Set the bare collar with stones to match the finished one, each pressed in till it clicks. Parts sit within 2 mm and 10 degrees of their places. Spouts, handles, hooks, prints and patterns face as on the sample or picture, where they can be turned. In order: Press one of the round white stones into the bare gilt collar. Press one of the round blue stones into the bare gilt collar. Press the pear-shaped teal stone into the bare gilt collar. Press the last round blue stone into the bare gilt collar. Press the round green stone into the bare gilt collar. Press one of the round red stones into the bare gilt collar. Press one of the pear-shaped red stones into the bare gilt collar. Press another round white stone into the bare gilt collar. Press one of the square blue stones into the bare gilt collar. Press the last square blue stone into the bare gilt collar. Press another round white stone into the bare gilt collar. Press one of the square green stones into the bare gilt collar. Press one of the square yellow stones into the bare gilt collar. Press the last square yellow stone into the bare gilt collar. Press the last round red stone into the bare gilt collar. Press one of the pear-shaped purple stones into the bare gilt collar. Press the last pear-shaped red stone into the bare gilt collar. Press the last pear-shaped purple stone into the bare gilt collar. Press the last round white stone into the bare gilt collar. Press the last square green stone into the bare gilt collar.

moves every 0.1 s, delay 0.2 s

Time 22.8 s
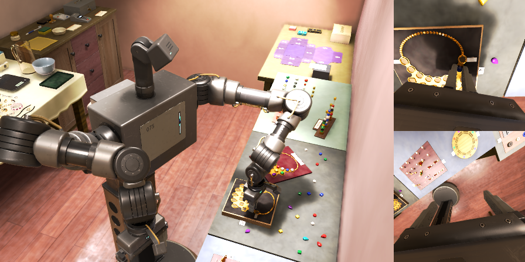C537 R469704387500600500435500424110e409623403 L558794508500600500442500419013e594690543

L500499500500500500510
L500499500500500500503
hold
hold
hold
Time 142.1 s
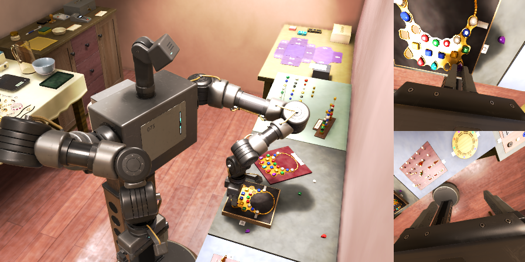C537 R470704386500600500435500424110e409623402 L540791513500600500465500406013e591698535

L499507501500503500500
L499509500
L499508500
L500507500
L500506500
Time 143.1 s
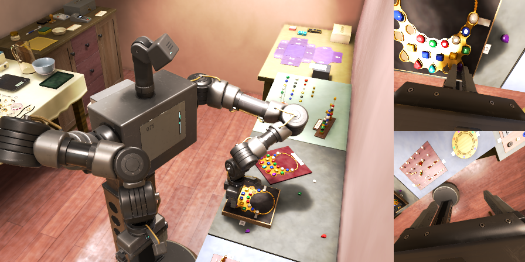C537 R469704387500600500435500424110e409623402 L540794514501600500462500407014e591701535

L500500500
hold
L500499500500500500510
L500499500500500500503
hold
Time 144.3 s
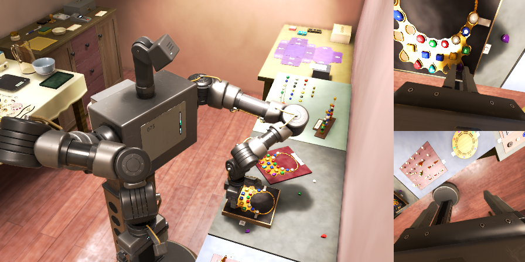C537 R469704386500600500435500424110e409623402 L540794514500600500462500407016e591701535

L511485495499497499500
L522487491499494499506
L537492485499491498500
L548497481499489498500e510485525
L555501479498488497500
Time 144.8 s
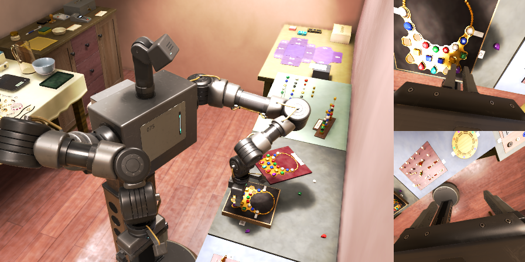C537 R469704386500600500434500424110e409623402 L545789511501600499467500406016e592696538

L556502478498487496500
L556503478498487496500
L556504478499487496500
L556506478499488496500
L556506477498488496500e499500496
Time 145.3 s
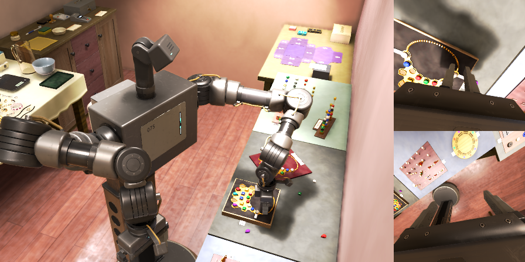C537 R469704386500600500435500424110e409623403 L572789501507600498488498401022e596692548

L555507478498488496500
L556507478499487496500
L555508479500487496500
L554508478499487496500
L552509479499488496500
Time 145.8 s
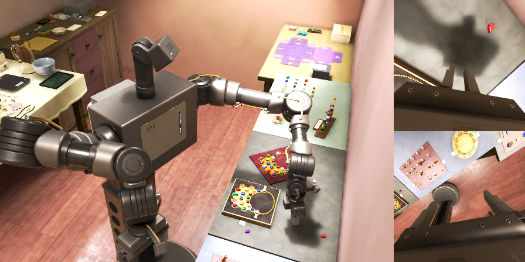C537 R469704386500600500435500424110e409623403 L601793491513599499509497400022e595693545

L550509480500488496500
L541509484500490496500
L529508487500492497500
L516505493
hold
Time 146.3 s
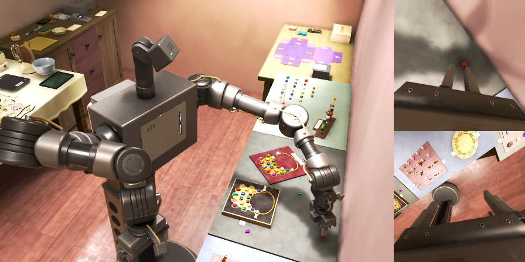C537 R470704386500600500435500424110e409623403 L625797482518598501529496404022e590699531

L501500500500500499500
hold
hold
L498502499
L497504499500499500500
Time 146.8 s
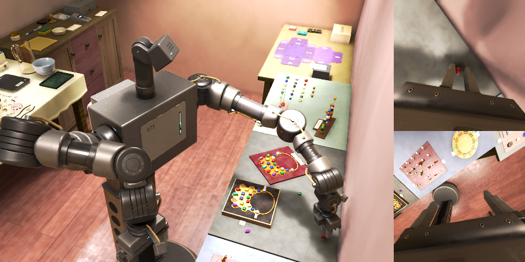C537 R469704387500600500435500424110e409623403 L627797481519598502531496405022e587702527

L497506499
L499507499
L500506500
L500504500
hold
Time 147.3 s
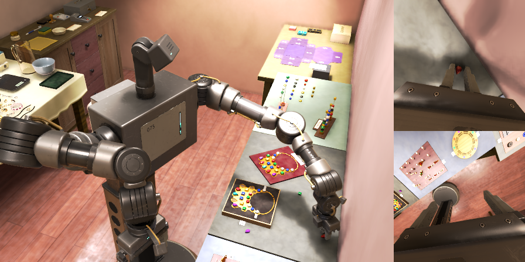C537 R469704386500600500435500424110e409623403 L626800480519598502532496405022e586703526

hold
hold
L500499500500500499478
hold
hold
L500500501
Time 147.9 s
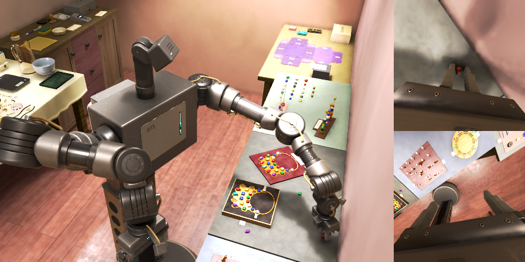C537 R469704386500600500435500424110e409623403 L626800480520598502532495405021e586704526

hold
hold
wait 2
L500492500
L499485500500501500500
L494483503500507500500
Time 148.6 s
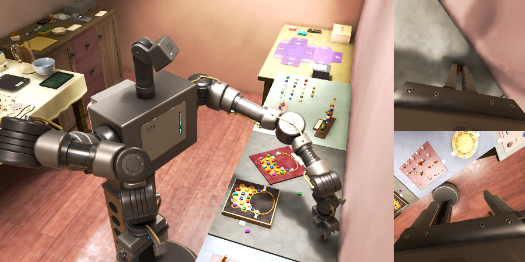C537 R469704386500600500435500424110e409623403 L626800480520598502532495405013e586704526

L486488506500515501500e512482520
L478491510500526501500e515479529
L471493513500534501500
L467493515500539500500
L466493515500540500500
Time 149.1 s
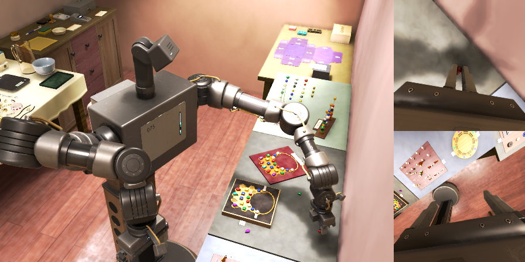C537 R469704386500600500435500424110e409623403 L622794482520598498513496401013e591696534

L466494515500541501500
L465496515500542501500
L465496515500542501500
L464496516500541501500e505495525
L465496516500541500500e504497524
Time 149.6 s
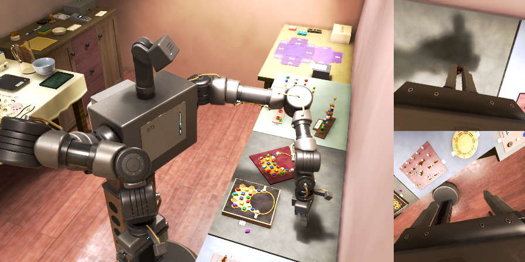C537 R469704386500600500435500424110e409623403 L605791489515598486447496415013e596689550

L465496516500541500500
L465497516500542500500
L465497516500542501500
L465497517500541501500e501502512
L464497518501542501500e501504510
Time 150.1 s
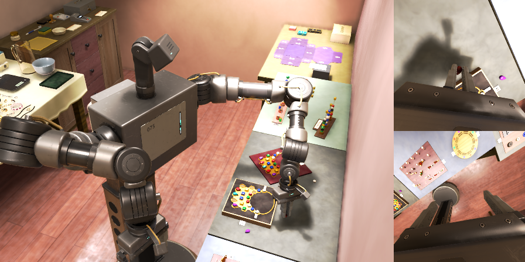C537 R469704386500600500435500424110e409623402 L588789497502598480404496471013e598686560

L465497518500542500500e500503505
L466498517500541500500e500497499
L465498518500541500500
L465498518500542500500
L465498518501542500500
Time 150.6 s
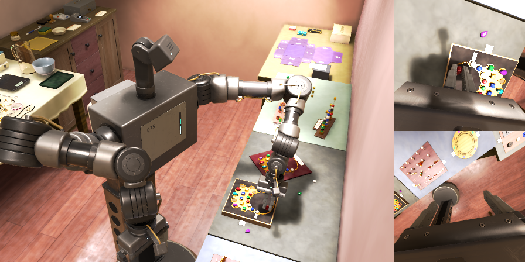C537 R470704386500600500435500424110e409623403 L570788505489598484408496540013e598687564

L466498519501542501500
L466499519501541501500e499505485
L467500519500541500500e498510483
L468501518500541500500e497509477
L471502517500538500500e496505474
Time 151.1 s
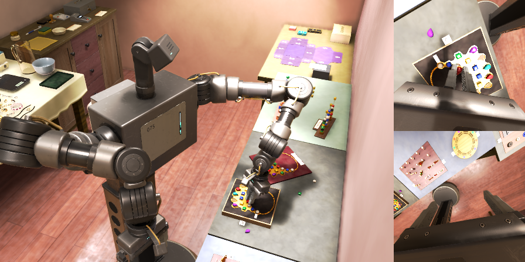C537 R469704386500600500435500424110e409623403 L553787514481598496457496590013e598686558

L476503513500531500500
L482505510500523500500
L491506505500512500500
L497506503
hold
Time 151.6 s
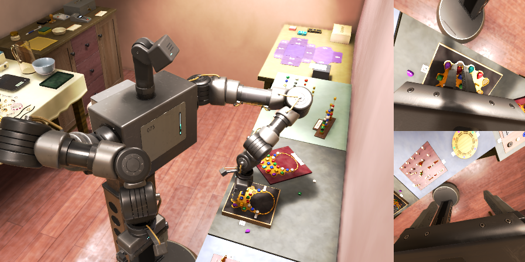C537 R469704386500600500435500424110e409623403 L540789521482598506515496599013e596690547

hold
L500500500
hold
hold
L500504500501501500500
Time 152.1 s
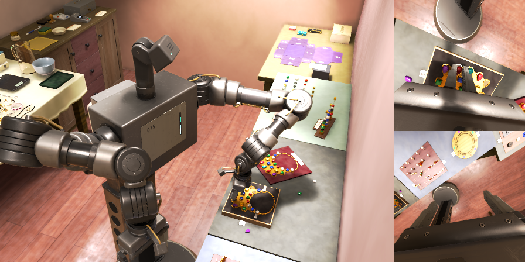C537 R470704386500600500435500424110e409623403 L539790522482598507518496598013e595692546

L501508500
L501509500
L501508500
L500507500499500500500
L499506500
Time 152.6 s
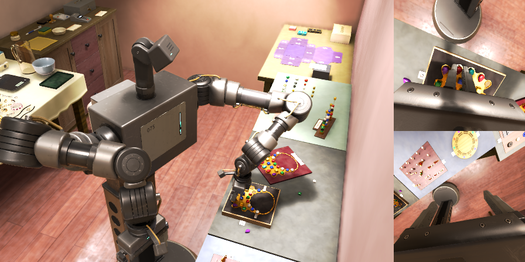C537 R469704386500600500435500424110e409623403 L539793522482598508519495598013e595694546

L499508500
L499509500
hold
L499509500
hold
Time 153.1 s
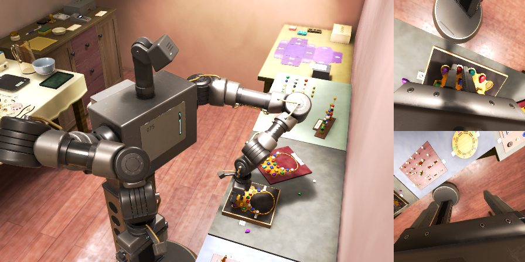C537 R469704387500600500435500424110e409623403 L539794522483598507520496598013e595695546

hold
L499504500
L499501500
L500500500
L500500500500500500510
L499500500500500500503
hold
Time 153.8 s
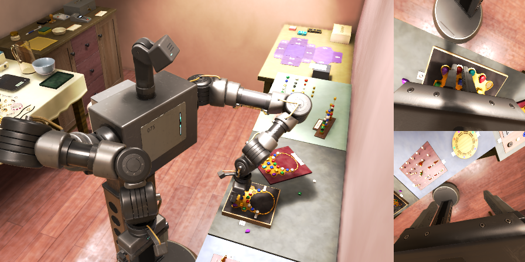C537 R470704386500600500435500424110e409623403 L539794522482598507520496598013e595695546

hold
L500500500
hold
hold
L500493500
L500487499500499500500
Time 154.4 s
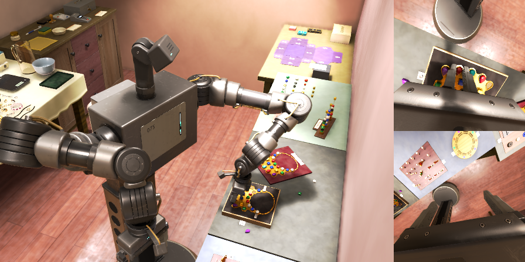C537 R469704386500600500434500424110e409623403 L539794522482598507520496598016e595695546

L502484493500495498500
L505485486499489496507
L508490474499485494500e495486482
Re500497499 L512496465499482493500e493488477
L513501459499481493500e490493472
